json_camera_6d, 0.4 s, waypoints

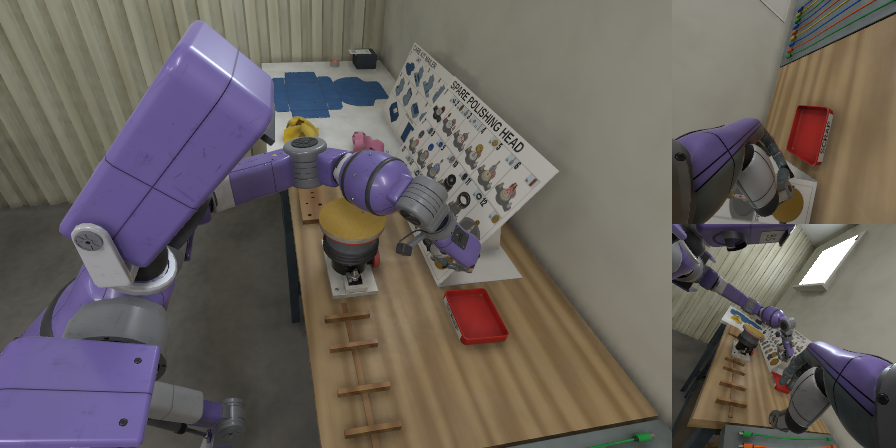R 65 310 381, 10 38 92, 24 -91 34, 38, tips 15 20 124, 21 73 125, 4 73 125, -12 74 122. L 237 87 813, 0 38 92, -92 -37 15, 0, tips 17 -38 106, 19 -52 108, 6 -44 64, -10 -42 57. Base. Camera 703, 3 -76 -65
{"right": {"position": [0.065, 0.310, 0.381], "rotation": [-0.964, -0.189, 0.186, 0.244, -0.906, 0.345], "gripper": 0.038, "thumb": [0.015, 0.020, 0.124], "index": [0.021, 0.073, 0.125], "middle": [0.004, 0.073, 0.125], "ring": [-0.012, 0.074, 0.122]}, "left": {"position": [0.237, 0.087, 0.813], "rotation": [-0.396, 0.850, -0.349, -0.918, -0.366, 0.151], "gripper": 0.000, "thumb": [0.017, -0.038, 0.106], "index": [0.019, -0.052, 0.108], "middle": [0.006, -0.044, 0.064], "ring": [-0.010, -0.042, 0.057]}, "base": [0.000, 0.000, 0.000]}

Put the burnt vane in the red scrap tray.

{"right": {"position": [0.065, 0.310, 0.381], "rotation": [-0.964, -0.189, 0.185, 0.244, -0.907, 0.344], "gripper": 0.037, "thumb": [0.015, 0.021, 0.124], "index": [0.021, 0.073, 0.125], "middle": [0.004, 0.073, 0.125], "ring": [-0.012, 0.074, 0.122]}, "left": {"position": [0.302, 0.149, 0.823], "rotation": [-0.029, 0.991, -0.128, -0.998, -0.037, -0.058], "gripper": 0.000, "thumb": [0.018, -0.040, 0.105], "index": [0.019, -0.048, 0.106], "middle": [0.006, -0.045, 0.064], "ring": [-0.010, -0.042, 0.058]}, "base": [0.000, 0.000, 0.000]}
